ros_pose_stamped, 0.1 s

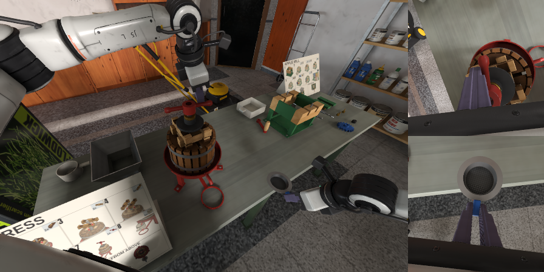R 459 -216 104, 34 20 -92, 50 -87 0, 13. L 593 151 353, 34 -3 -94, -81 -52 -27, 0. Base. Head 15 44. Camera 150 21 635, 69 19 -70, 26 -97 0
right_pose: {position: {x: 0.4587, y: -0.2163, z: 0.1039}, orientation: {x: -0.947, y: -0.251, z: -0.193, w: 0.052}}
right_gripper: {position: 0.0128}
left_pose: {position: {x: 0.5934, y: 0.1510, z: 0.3528}, orientation: {x: -0.856, y: 0.487, z: -0.156, w: 0.070}}
left_gripper: {position: 0.0000}
base: {forward: 0.0000, left: 0.0000, turn_left: 0.000}
head: {pan: 0.262, tilt: 0.769}

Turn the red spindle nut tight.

right_pose: {position: {x: 0.4584, y: -0.2162, z: 0.1044}, orientation: {x: -0.947, y: -0.251, z: -0.194, w: 0.052}}
right_gripper: {position: 0.0004}
left_pose: {position: {x: 0.5504, y: 0.1302, z: 0.3528}, orientation: {x: -0.884, y: 0.434, z: -0.161, w: 0.058}}
left_gripper: {position: 0.0004}
base: {forward: -0.0002, left: 0.0000, turn_left: 0.000}
